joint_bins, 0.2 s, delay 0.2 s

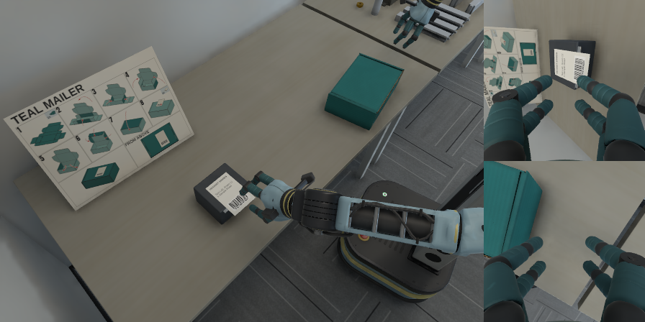R joints -26 46 7 125 48 -76 91, 364 -310 876, 26 17 -95, 33 -94 -7, 52, tips 19 -34 131, 19 34 131, -19 34 131, -19 -34 131. L joints -46 59 33 93 100 -36 -45, 429 548 922, 72 -14 -68, -67 12 -73, 30, tips 19 23 131, 19 -23 131, -19 -23 131, -19 23 131. Torso joints 779. Base. Camera 224 887 1619, 33 -47 -81, -82 -57 -1

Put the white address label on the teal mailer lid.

128 128 128 128 128 128 128 120 128 128 128 128 128 128 128 128 128 128 128 128 158 96 131 99 149 108 67 68 128 128 128 128 128 128 128 128 128 128 128 128 128 128 128 128
